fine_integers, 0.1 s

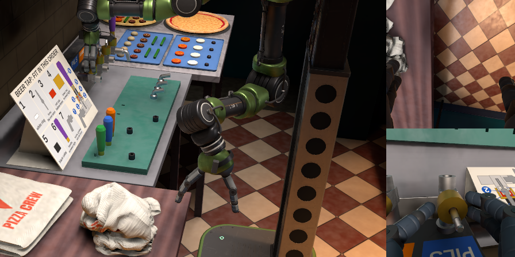R 699 -175 129, -3 17 -98, -12 98 17, 40, tips 0 -29 146, 12 27 147, -12 28 147. L 183 516 102, 10 17 -98, -100 -1 -10, 126, tips 0 75 145, 12 -74 147, -12 -74 147. Base. Camera 107 1697 994, 9 -86 -50, -99 -14 6
69919,-17463,12859,1890,-31050,-2729,3990,0,-2929,14586,1151,2747,14658,-1152,2794,14671,18312,51620,10228,-21044,20703,741,12610,0,7517,14543,1151,-7409,14653,-1152,-7409,14653,0,0,0

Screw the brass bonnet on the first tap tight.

69927,-17435,12864,10379,-28909,-2480,3986,0,-2921,14590,1152,2693,14649,-1152,2805,14665,18332,51601,10233,-21042,20705,763,12610,0,7519,14542,1151,-7410,14652,-1152,-7410,14652,-2,-1,-1
